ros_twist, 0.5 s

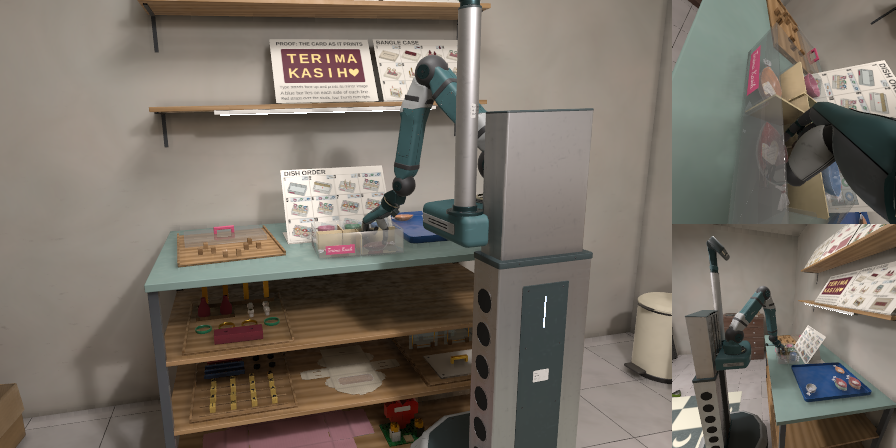R 443 232 39, 17 -15 -97, 65 76 0, 28, tips 15 17 124, 15 76 125, 6 44 75. Base. Camera -1102 785 466, 94 -25 -22, -26 -96 -3

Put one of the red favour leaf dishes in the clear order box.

twist: {linear: {x: 0.002, y: 0.000, z: 0.000}, angular: {x: 0.16, y: 0.15, z: -0.29}}
gripper: {position: 0.028}
thumb: {thumb_x: -0.001, thumb_y: 0.000, thumb_z: 0.002}
index: {index_x: 0.000, index_y: 0.000, index_z: 0.000}
middle: {middle_x: 0.000, middle_y: 0.000, middle_z: 0.000}
cmd_vel: {linear: {x: 0.000, y: 0.000}, angular: {z: 0.000}}
